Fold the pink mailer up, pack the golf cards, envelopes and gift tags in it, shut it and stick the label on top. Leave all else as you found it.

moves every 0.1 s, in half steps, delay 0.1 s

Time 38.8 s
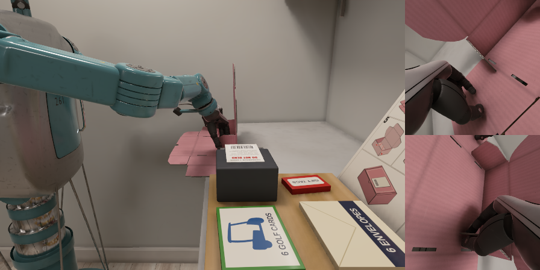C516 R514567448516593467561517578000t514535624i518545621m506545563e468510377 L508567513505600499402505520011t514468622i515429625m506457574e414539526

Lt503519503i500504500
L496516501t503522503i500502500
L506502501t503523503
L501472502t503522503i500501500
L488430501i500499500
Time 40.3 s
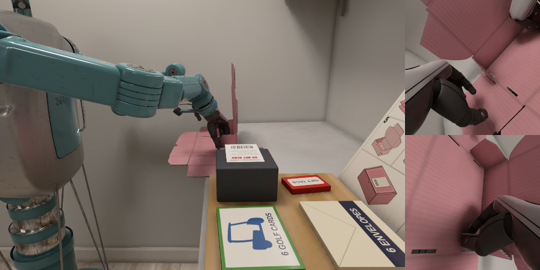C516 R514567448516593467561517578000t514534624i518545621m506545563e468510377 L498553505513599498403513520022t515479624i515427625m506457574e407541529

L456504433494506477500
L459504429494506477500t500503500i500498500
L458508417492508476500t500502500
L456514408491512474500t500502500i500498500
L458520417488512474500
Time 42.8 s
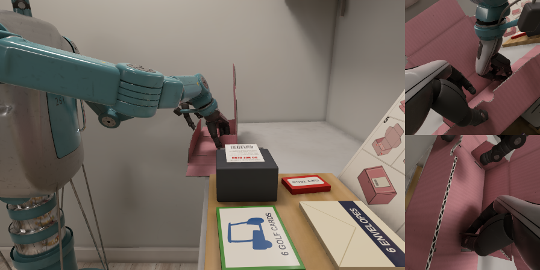C516 R514567448516593467561517578000t514534624i518545621m506545563e468510377 L499553475531592474411537525022t515479625i515428625m506457574e403549520

L533514498501500509500
L523514498t500492498
L516512498501500502500t500493498
L512510499
hold
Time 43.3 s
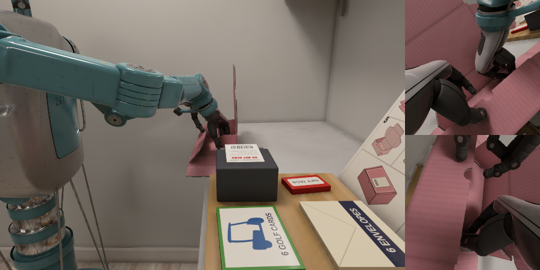C516 R514567448516593467561517578000t514534624i518545621m506545563e468510377 L503555474526593475409533526019t515476624i515428625m506457574e408548518

hold
Lt500496499
Lt500497500
Le499510481
Lt500498500e498520462
Le497524448
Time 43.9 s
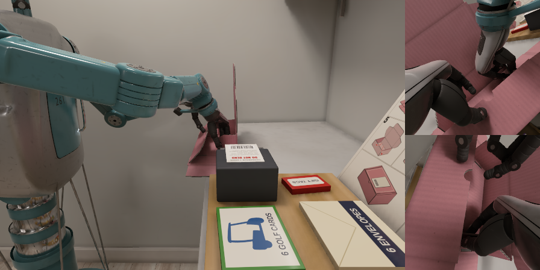C516 R514567448516593467561517578000t514534624i518545621m506545563e468510377 L503555474527593475409533526019t516476624i515428625m506457574e408550515

Le500524441
Lt499498500e500520448
Lt499499500
hold
hold
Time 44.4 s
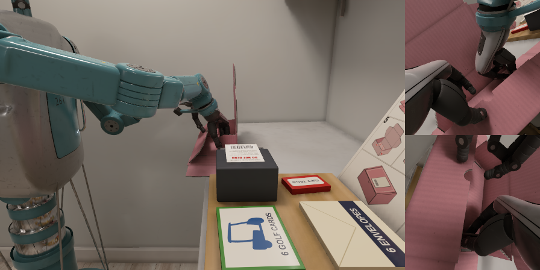C516 R514567448516593467561517578000t514534624i518545621m506545563e468510377 L503555474527593475409533526019t515477624i515428625m506457574e408553505

L483490510501504494500t499500500
L460476524503510488500
L442482549507510483500
L435498571510506483500t499500500e415508549
L449506573509504486500e424502542
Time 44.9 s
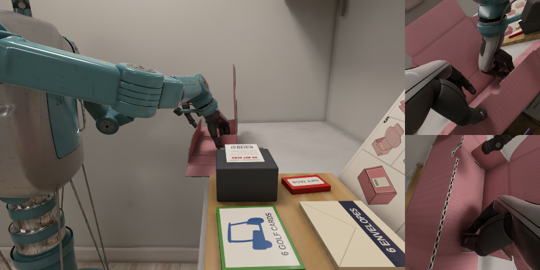C516 R514567448516593467561517578000t514534624i518545621m506545563e468510377 L493552484536591477415541532020t515477624i515428625m506457574e395555514

L472510564509504489500t500501500
L489514560507504493500
L497518561505504496500
L508520566504506499500
L521520566502510503500
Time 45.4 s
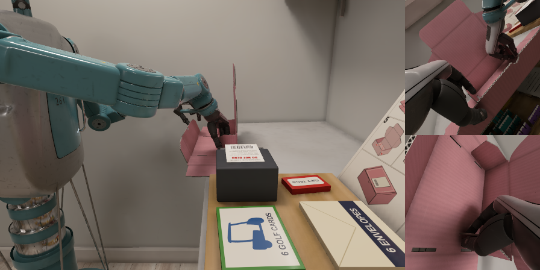C516 R514567448516593467561517578000t514534624i518545621m506545563e468510377 L489555501541589481419545538020t515478624i515428625m506457574e386552524

L546504540501520504500
L568488505504530505500
L571484476505540506500
L562490456505550506500t500499500
L540492439507556507500
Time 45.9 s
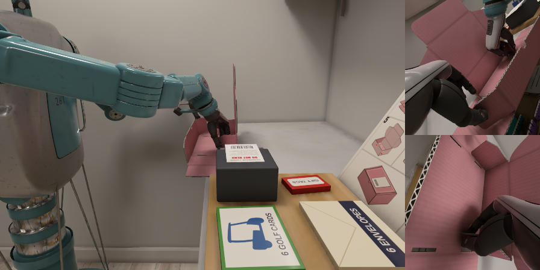C516 R514567448516593467561517578000t514534624i518545621m506545563e468510377 L503554500529592473433540563023t515480625i515428625m506457574e408541528

L516494429510554507500
L492498427511540509500t500497499
L475502432511526509500
L467506450510512507500t501497500
L467508467506504505500t501497500
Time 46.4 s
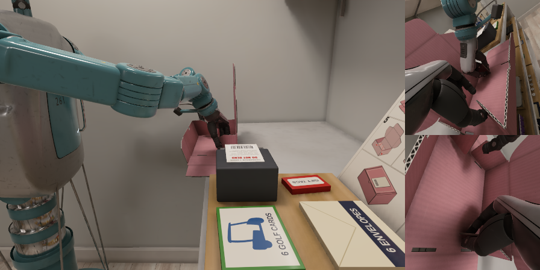C516 R514567448516593467561517578000t514534624i518545621m506545563e468510377 L498553483513596476454528585021t514478624i515428625m506457574e419537524

L473512480504500502500
L483504487500498500500t501499500e483516497
L507472503489486495500t501500500e489510495
L531442515480474490500
L542440514482462488500t501501500
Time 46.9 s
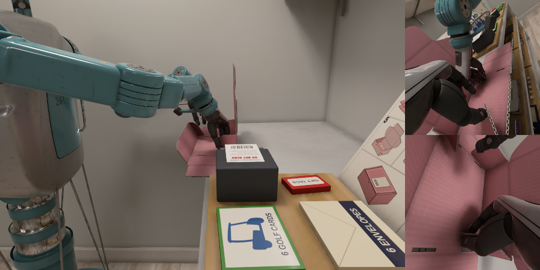C516 R514567448516593467561517578000t514534624i518545621m506545563e468510377 L498547482519594472448534578020t515477624i515428625m506457574e415539524

L544456503489454491500i500499500
L537472490494448495500t500501500i500500501
L533482481496446495500
L534488475496452495500
L538488475498460494500
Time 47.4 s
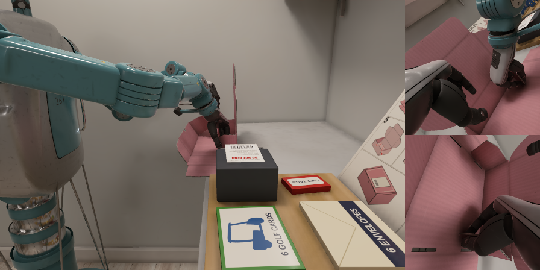C516 R514567448516593467561517578000t514534624i518545621m506545563e468510377 L509539479537590479421543543021t515478624i515428626m506457574e415544518

L548486478498472494500
L556486482498482494500
L557492486499490496500
L556496489499494496500
L557502493
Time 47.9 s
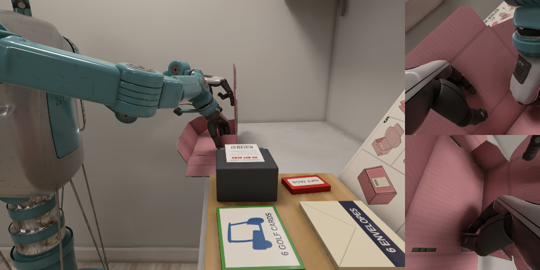C516 R514567448516593467561517578000t514534624i518545621m506545563e468510377 L523536475544588483418547532019t515478624i516431626m506457574e423542509

L549508499
L504508516498502497500i499496500
L454506538498502494500t500501500i499493500
L410504563497504492500i499493500e413540553
L385504576496504491500t500502500i499494500
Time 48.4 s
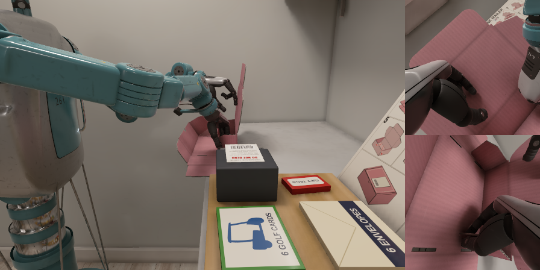C516 R514567448516593467561517578000t514534624i518545621m506545563e468510377 L517536482547586481420551532022t515479624i515427625m506457574e417545514

L382508580496496488500t500501500i500499500
L397510579497486485500t500502500
L424520579497478482500
L447530580499476481500
L469548579499478481500
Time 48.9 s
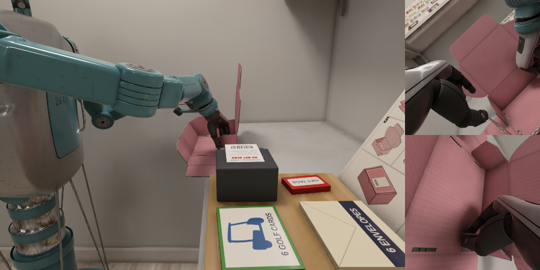C516 R514567448516593467561517578000t514534624i518545621m506545563e468510377 L494539503562577486425563520025t515481624i515426625m506457574e384552523

L484564573500482480500e423508492
L494578566502488482500e438498503
L498578558503490483500e452484522
L500552537502492489500
L501520514
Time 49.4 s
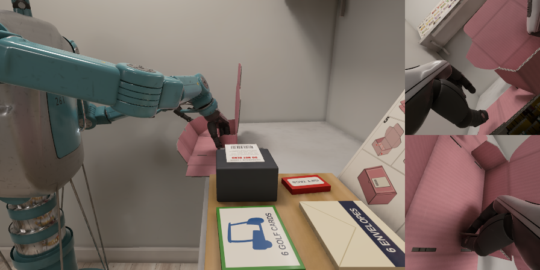C516 R514567448516593467561517578000t514534624i518545621m506545563e468510377 L491556519574567494434574513025t515481624i515426625m506457574e370550526

hold
hold
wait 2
L504504499
hold
hold
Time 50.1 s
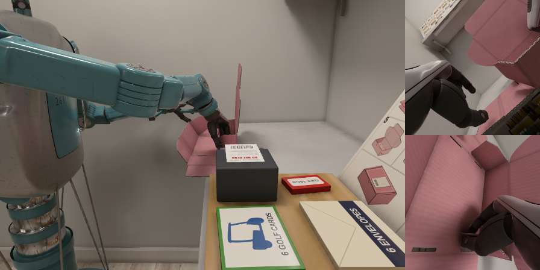C516 R514567448516593467561517578000t514534624i518545621m506545563e468510377 L492556519575566495435574513025t515481624i515426625m506457574e369550526

hold
Le503506490
Le507518473
L504502502e510526456
Le515530445
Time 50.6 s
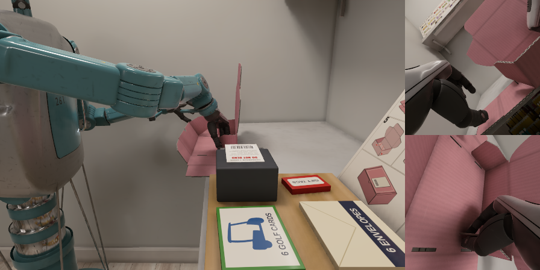C516 R514567448516593467561517578000t514534624i518545621m506545563e468510377 L492556519575566495434574513025t515481624i515426625m506457574e370554520

Le517530438
Le517524446
hold
L503502500
hold
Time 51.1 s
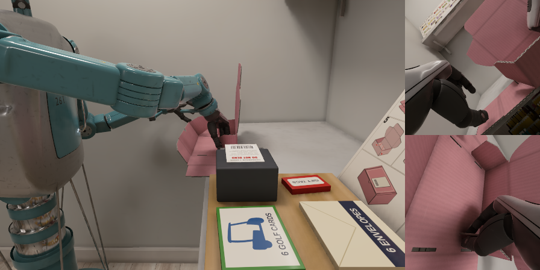C516 R514567448516593467561517578000t514534624i518545621m506545563e468510377 L492556519575566495435574513025t515481624i515426625m506457574e373558510

hold
L505530514502494499500
L509556526500488497500
L513558528500488497500
L517542520502492499500
L530524511
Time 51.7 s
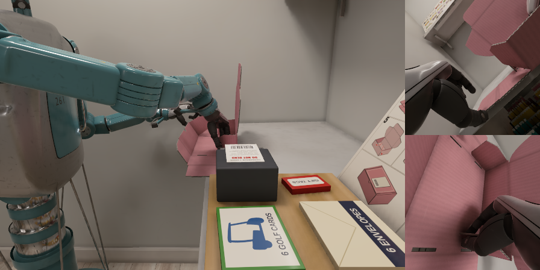C516 R514567448516593467561517578000t514534624i518545621m506545563e468510377 L494565524576565500435576509025t515481624i515426625m506457574e373558511

L542512504e541504492
L547504500e546504492
L542500497t500501500i500499500e540500494
L526486498e525500497
L512470496498502501500t500503500i500497500
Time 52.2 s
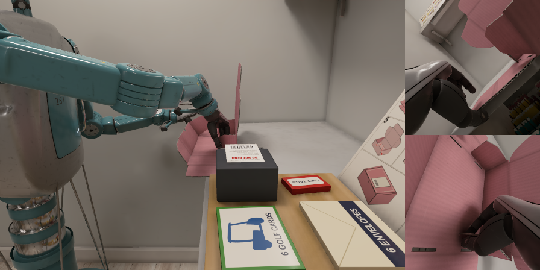C516 R514567448516593467561517578000t514534624i518545621m506545563e468510377 L503566524576565501435576509026t515482624i515425625m506457574e383558510

L506452495
L505440494497504500500t500503500i500497500
L505438489497508500500i500497500
L504442482498508501500t500502500i500497500
L504444475498510501500t501502500i500497500
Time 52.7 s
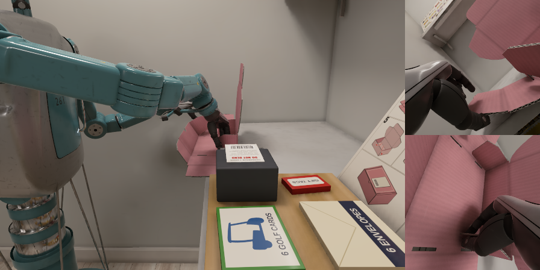C516 R514567448516593467561517578000t513534624i518545621m506545563e468510377 L504551522576565496435576510035t515489624i515421625m506457574e386558510

L505448469496512501500t501502500i500497500
L503452466494518502500t501502500i500496500e520492510
L503456463492522503500
L504462460490524503500t501503500i500496500
L502468459490526503500
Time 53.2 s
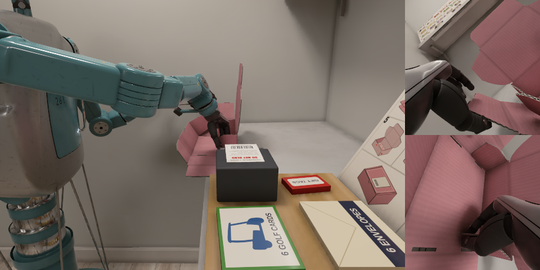C516 R514567448516593467561517578000t514534624i518545621m506545563e468510377 L504539513573566482436575516041t515493624i515416625m506457574e392555514

L502472459491528504500t501504500i500496500
L503478456489528505500
L504482455489526505500t501503500i500496500
L505488452491522509500t501503500
L508498443498514521500i500498500
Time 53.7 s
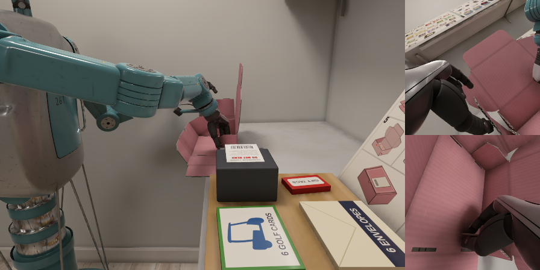C516 R514567448516593467561517578000t514534624i518545621m506545563e468510377 L504533500564566460438575524050t515499624i515410625m506457574e398552518

L511508433503504532500t502501500i500499500
L515518442511494539500t502500500e543488491
L516524457515484541500e548488485
L516530471517478544500t505497501e550484484
L517532483517476547500t506497501
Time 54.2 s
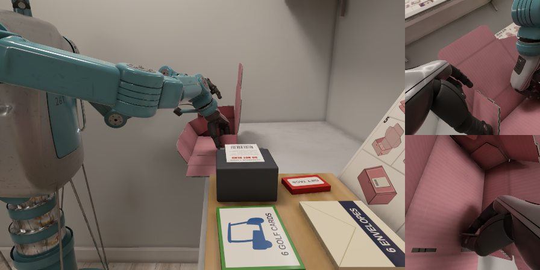C516 R514567448516593467561517578000t514534624i518545621m506545563e468510377 L505536487541585467418550527053t512501624i515409625m506457574e410548516

L516534496513476552500t507497501
L517534503510476555500
L514526502509480550500t506499500
L504514502506484540500t506500500
L478510504500492520500
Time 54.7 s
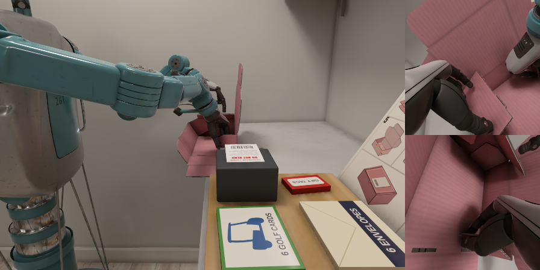C516 R514567448516593467561517578000t514534624i518545621m506545563e468510377 L507543487501598483401503511049t517496625i515409625m506457574e425538514

L451510508495500504500t503501500
L433514514495504494500
L432518512495504486500t498501500
L450524506493502470500t496501500
L472528503493500456500i501503501
